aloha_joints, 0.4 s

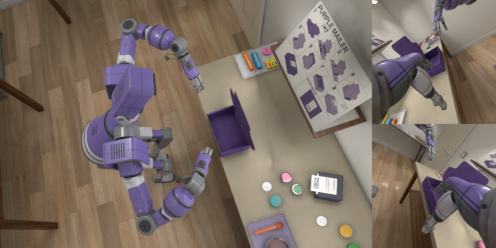R joints 42 66 5 125 105 -73 -33, 408 -220 147, 8 20 -98, 37 90 22, 96, tips 15 -12 123, 21 106 124, 4 106 125, -13 107 122. L joints 108 88 -75 125 120 -50 -42, 409 214 149, 8 -19 -98, -37 91 -21, 96, tips 15 12 123, 21 -106 124, 4 -106 126, -13 -107 122. Torso joints 335. Base. Camera 511 -568 1599, -11 35 -93, 98 -11 -15
[1.881, 1.533, -1.309, 2.189, 2.088, -0.868, -0.725, 1.00, 0.015, 0.012, 0.123, 0.021, -0.106, 0.124, 0.004, -0.106, 0.126, -0.013, -0.107, 0.122, 0.726, 1.149, 0.085, 2.173, 1.829, -1.276, -0.580, 1.00, 0.015, -0.012, 0.123, 0.021, 0.106, 0.124, 0.004, 0.106, 0.125, -0.013, 0.107, 0.122, 0.335, 0.000, 0.000, 0.000]

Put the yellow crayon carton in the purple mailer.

[1.881, 1.535, -1.309, 2.192, 2.088, -0.867, -0.724, 1.00, 0.015, 0.012, 0.123, 0.021, -0.106, 0.124, 0.004, -0.106, 0.126, -0.013, -0.107, 0.122, 0.722, 1.150, 0.089, 2.174, 1.830, -1.277, -0.581, 1.00, 0.015, -0.013, 0.123, 0.021, 0.105, 0.124, 0.004, 0.106, 0.125, -0.012, 0.107, 0.122, 0.335, 0.047, 0.062, -0.076]
